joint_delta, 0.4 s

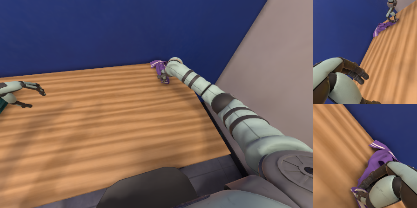R joints 59 36 -37 66 57 -74 53, 681 -233 837, 0 -1 -100, 100 -2 0, 0, tips 13 36 102, 16 47 104, 3 48 104. L joints 29 64 4 102 111 -85 3, 520 348 995, 16 -14 -98, -73 65 -21, 45, tips 12 -11 105, 18 -68 105, 3 -69 105. Torso joints 225. Base. Head -15 45. Camera 147 -20 1339, 57 -18 -80, -26 -97 4

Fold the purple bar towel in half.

R500517511544516466519500t502517492i500487494m500494497 L499500501501500500500501t500500500i500500500m500500500 B500500500 E501500
